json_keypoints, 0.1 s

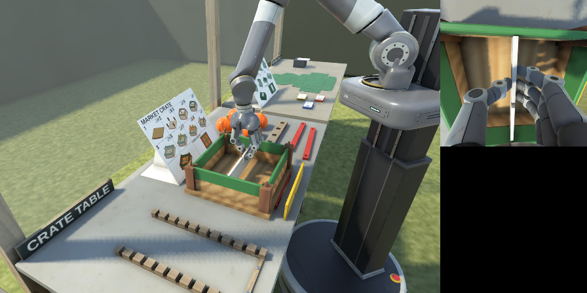R 460 -187 115, -8 4 -100, -70 70 8, 2, tips 0 -13 176, 30 11 178, 0 12 178, -30 12 178. Base. Camera 833 663 677, -25 -83 -51, -95 30 -2
{"arm": {"points": [469.3, -191.6, 234.6, 467.6, -194.2, 114.2, 452.4, -179.0, 116.0], "thumb": [0.0, -13.1, 175.6], "index": [30.3, 11.1, 178.4], "middle": [0.0, 11.8, 177.9], "ring": [-30.3, 12.4, 177.8]}, "base": [0.0, 0.0, 0.000]}

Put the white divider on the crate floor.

{"arm": {"points": [468.2, -191.3, 213.3, 466.7, -193.7, 92.9, 452.6, -179.6, 94.5], "thumb": [0.0, 13.0, 162.5], "index": [30.3, -5.6, 171.4], "middle": [0.0, -4.1, 170.2], "ring": [-30.3, -3.5, 170.8]}, "base": [0.2, 0.0, 0.001]}
